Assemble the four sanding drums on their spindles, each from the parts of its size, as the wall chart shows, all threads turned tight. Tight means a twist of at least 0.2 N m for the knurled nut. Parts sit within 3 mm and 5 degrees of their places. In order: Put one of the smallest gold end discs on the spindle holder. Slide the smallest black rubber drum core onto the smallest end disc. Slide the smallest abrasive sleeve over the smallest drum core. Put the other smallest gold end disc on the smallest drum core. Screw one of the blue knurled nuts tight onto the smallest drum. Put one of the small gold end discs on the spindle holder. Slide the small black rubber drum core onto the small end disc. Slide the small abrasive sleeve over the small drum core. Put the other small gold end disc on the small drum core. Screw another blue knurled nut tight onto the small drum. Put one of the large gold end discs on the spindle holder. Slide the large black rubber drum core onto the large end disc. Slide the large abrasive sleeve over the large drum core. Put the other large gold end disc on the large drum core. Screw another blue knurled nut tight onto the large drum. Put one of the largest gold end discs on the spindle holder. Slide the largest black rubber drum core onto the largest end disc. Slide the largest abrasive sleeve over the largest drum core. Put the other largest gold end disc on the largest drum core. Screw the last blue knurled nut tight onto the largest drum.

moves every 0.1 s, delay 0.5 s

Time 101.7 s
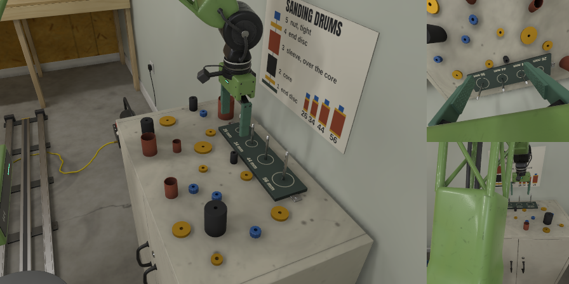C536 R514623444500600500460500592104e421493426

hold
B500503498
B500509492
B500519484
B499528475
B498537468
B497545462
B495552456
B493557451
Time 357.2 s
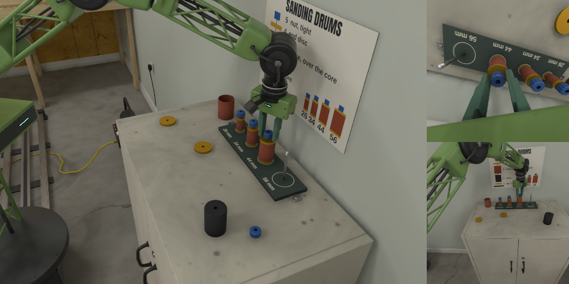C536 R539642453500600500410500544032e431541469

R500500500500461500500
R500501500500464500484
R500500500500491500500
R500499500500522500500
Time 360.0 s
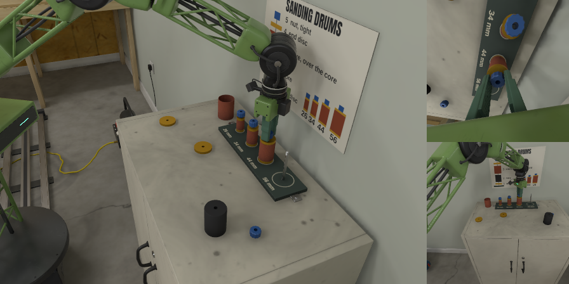C536 R539643453500600500569500572025e431541469

R500499500500539500500
R500499500500540500500
R500499500500540500500
R500499500500535500500
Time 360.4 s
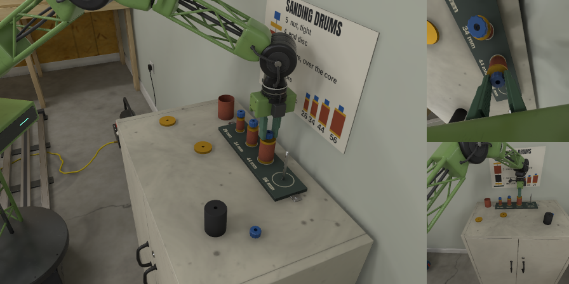C536 R539643453500600500598500519025e431541469

R500499500500519500500
hold
hold
R500499500500500500500
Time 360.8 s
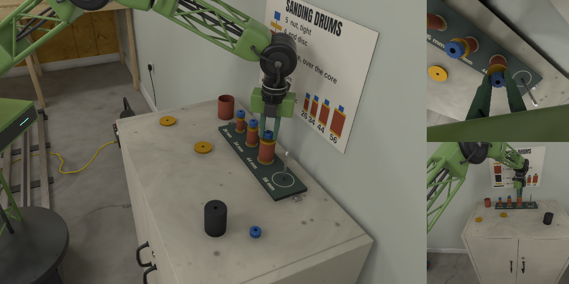C536 R539643453500600500591500459025e431541469

hold
R500499500500495500510
R500499500500480500507
R500499500500467500500
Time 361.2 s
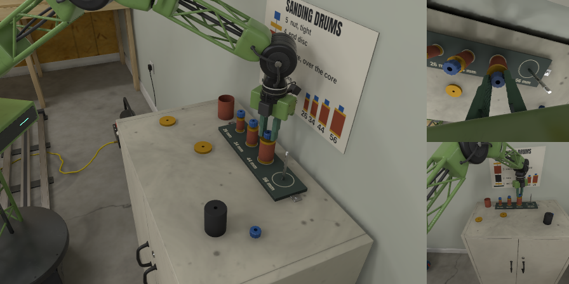C536 R539643453500600500578500438025e431541469

R500500500500462500500
R500501500500461500500
R500500500500460500500
R500500500500460500500
R500500500500461500500
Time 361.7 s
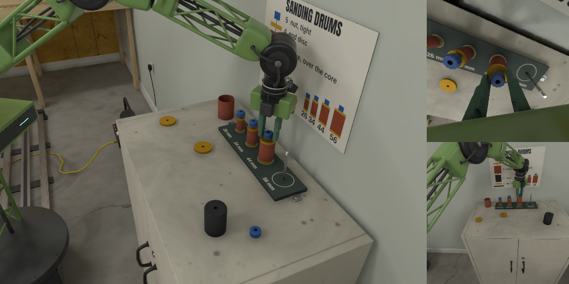C536 R539642453500600500593500462033e431541469

R500500500500461500500
R500500500500461500500
R500500500500461500500
R500500500500461500500
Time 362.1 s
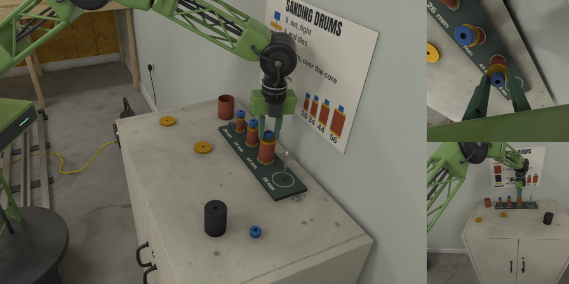C536 R539643453500600500597500523033e431541469

R500500500500461500500
R500500500500461500500
R500500500500461500500
R500500500500461500500
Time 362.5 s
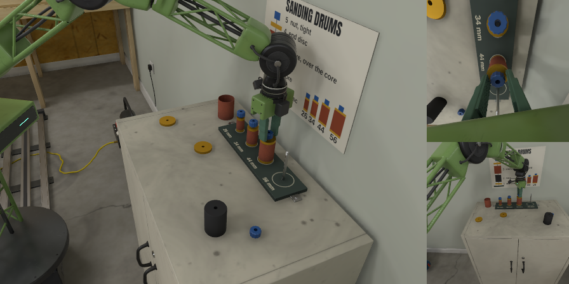C536 R539643453500600500567500574033e431540469

R500500500500461500500
R500500500500461500500
R500500500500461500500
R500500500500461500500
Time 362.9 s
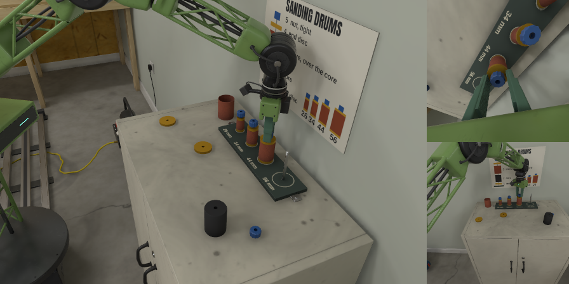C536 R539643453500600500513500599033e431540469

R500500500500461500500
R500500500500461500500
R500500500499461500500
R500500500499461500500
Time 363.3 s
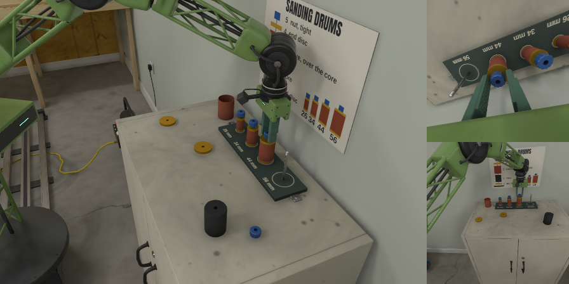C536 R539643453500600500454500589033e431540469

R500500500500461500500
R500500500500461500500
R500500500500461500500
R500500500500461500500
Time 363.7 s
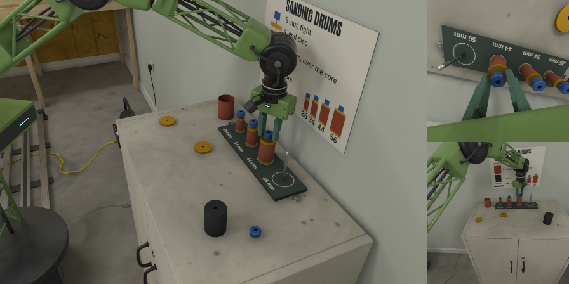C536 R539643452500600500412500547033e431541469

R500500500500461500500
R500500500500461500500
R500500500500470500500
R500500500500486500500
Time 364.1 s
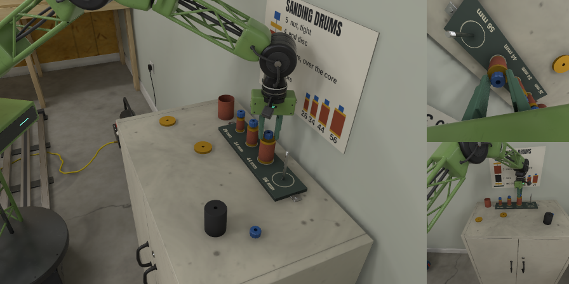C536 R539643453500600500401500488033e431540469

hold
hold
R500500500500501500468
hold
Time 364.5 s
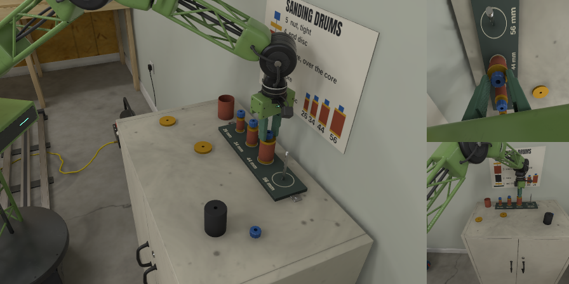C536 R539643453500600500422500438033e431541469

hold
hold
hold
hold
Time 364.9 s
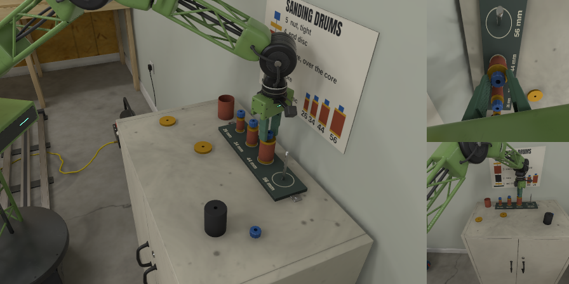C536 R539643453500600500423500436032e431540469

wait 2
R500500500500517500500
R500500500500534500500
R500500500500539500500
R500500500500540500500
R500500500500540500500
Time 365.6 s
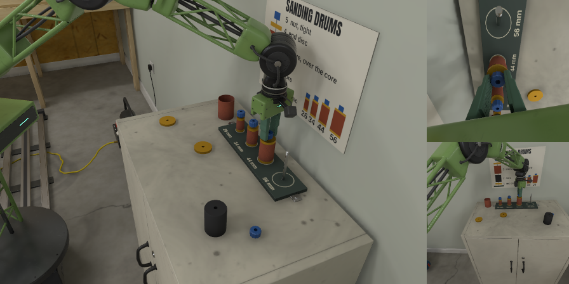C536 R539643453500600500423500436025e431541469

R500500500500539500500
R500500500500539500500
R500500500500540500500
R500500500500540500500
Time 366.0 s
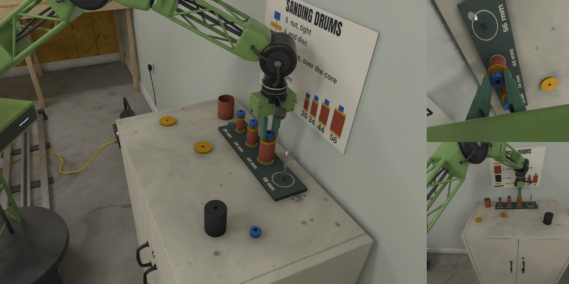C536 R539643453500600500402500479025e431541469

R500500500500540500500
R500500500500540500500
R500500500500539500500
R500500500500539500500
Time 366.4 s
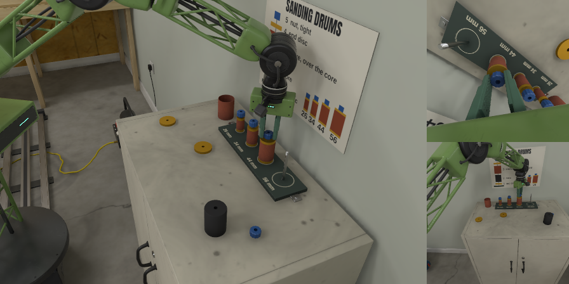C536 R539643453500600500408500539025e431541469

R500500500500540500500
R500500500500540500500
R500500500500540500500
R500500500500540500500
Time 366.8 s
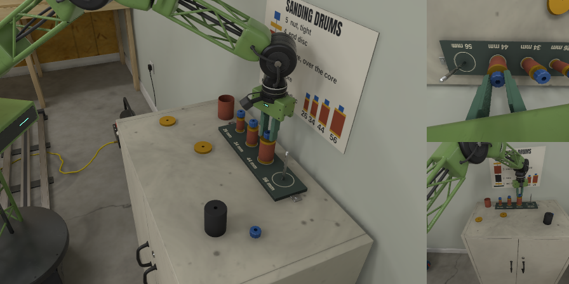C536 R539643453500600500448500585025e431541469

R500500500500540500500
R500500500500539500500
R500500500500539500500
R500500500500540500500
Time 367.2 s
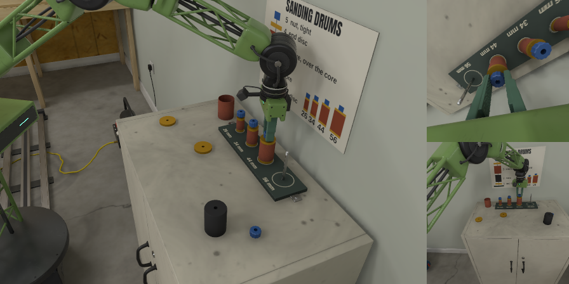C536 R539643453500600500507500600025e431541469

R500500500500540500500
R500500500500540500500
R500500500500541500500
R500500500500541500500
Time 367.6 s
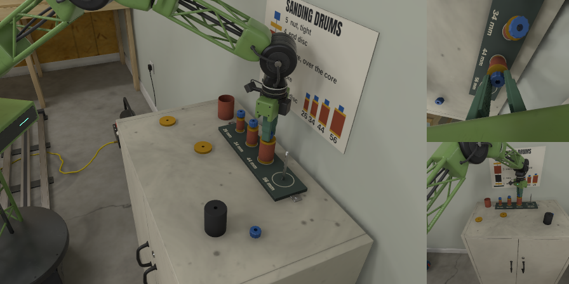C536 R539643453500600500563500578025e431541469

R500500500500539500500
R500500500500537500500
R500500500500535500500
R500500500500533500500
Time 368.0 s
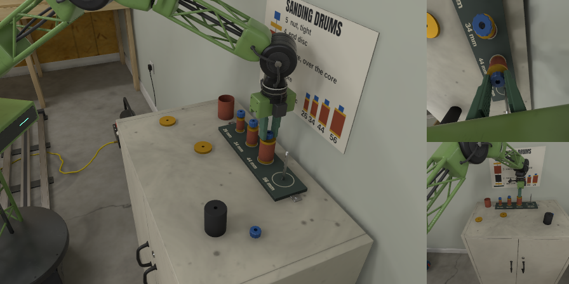C536 R539643453500600500596500527025e431541469

R500500500500526500500
R500500500500519500500
R500500500500511500500
hold
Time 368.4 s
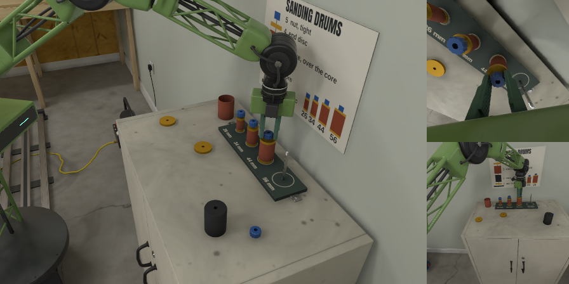C536 R539643453500600500595500470026e431541469

hold
hold
hold
R500500500500501500510
